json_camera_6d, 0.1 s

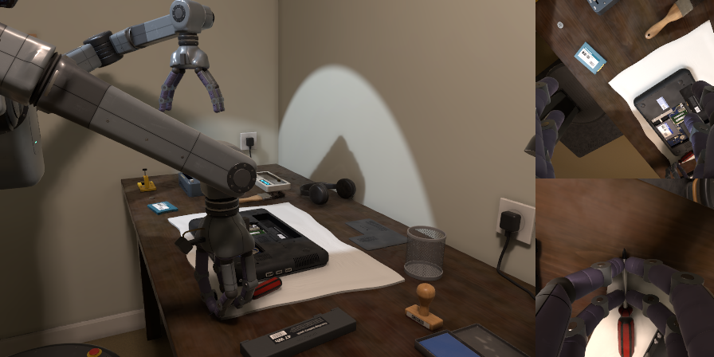R -78 232 777, 1 97 25, -68 -18 71, 0, tips 22 -9 176, 22 10 177, -22 10 176, -22 -9 177. L -233 -221 1267, 1 97 26, 98 5 -20, 151, tips 22 88 176, 22 -88 176, -22 -88 176, -22 88 176. Camera 1194, -1 -97 -25
{"right": {"position": [-0.078, 0.232, 0.777], "rotation": [-0.736, 0.179, -0.653, -0.677, -0.176, 0.714], "gripper": 0.000, "thumb": [0.022, -0.009, 0.176], "index": [0.022, 0.010, 0.177], "middle": [-0.022, 0.010, 0.176], "ring": [-0.022, -0.009, 0.177]}, "left": {"position": [-0.233, -0.221, 1.267], "rotation": [0.210, -0.251, 0.945, 0.978, 0.047, -0.204], "gripper": 0.151, "thumb": [0.022, 0.088, 0.176], "index": [0.022, -0.088, 0.176], "middle": [-0.022, -0.088, 0.176], "ring": [-0.022, 0.088, 0.176]}}

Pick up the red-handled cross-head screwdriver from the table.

{"right": {"position": [-0.075, 0.237, 0.760], "rotation": [-0.736, 0.179, -0.653, -0.677, -0.176, 0.714], "gripper": 0.000, "thumb": [0.022, 0.000, 0.173], "index": [0.022, -0.003, 0.172], "middle": [-0.022, 0.000, 0.172], "ring": [-0.022, 0.002, 0.172]}, "left": {"position": [-0.233, -0.221, 1.267], "rotation": [0.210, -0.251, 0.945, 0.978, 0.047, -0.204], "gripper": 0.151, "thumb": [0.022, 0.088, 0.176], "index": [0.022, -0.088, 0.176], "middle": [-0.022, -0.088, 0.176], "ring": [-0.022, 0.088, 0.176]}}
